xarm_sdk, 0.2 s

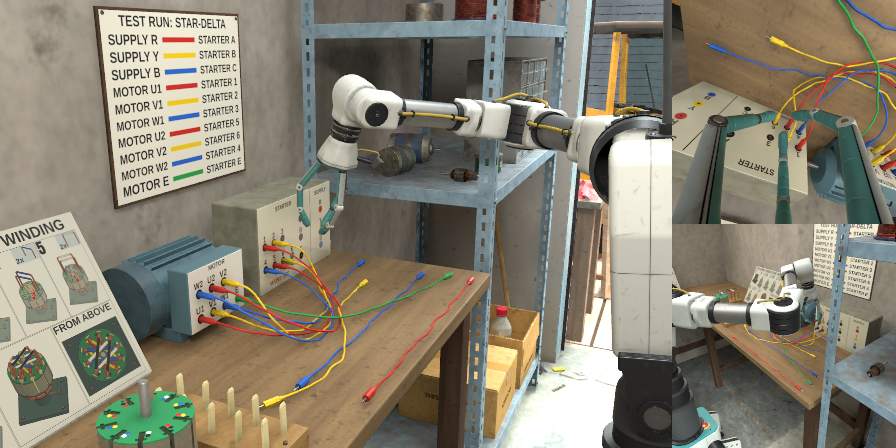R 668 -329 153, 31 -3 -95, 17 99 3, 30, tips 0 -20 199, 18 10 199, -21 10 200. Base. Camera 74 900 533, 40 -88 -27, -91 -41 -1
arm.set_servo_cartesian([668.0, -328.7, 152.8, 178.5, 18.2, 169.9])
arm.set_gripper_position(146)
arm.move_thumb(0.0, -20.1, 199.2)
arm.move_index(17.9, 10.5, 199.5)
arm.move_middle(-20.9, 10.4, 199.9)
base.move(0.0, 0.0, 0.0)

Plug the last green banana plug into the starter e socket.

arm.set_servo_cartesian([618.4, -360.5, 156.0, 176.1, 13.3, 152.9])
arm.set_gripper_position(134)
arm.move_thumb(0.0, -19.9, 199.2)
arm.move_index(17.6, 10.4, 199.4)
arm.move_middle(-18.1, 10.1, 199.7)
base.move(-0.1, 0.1, 0.0)
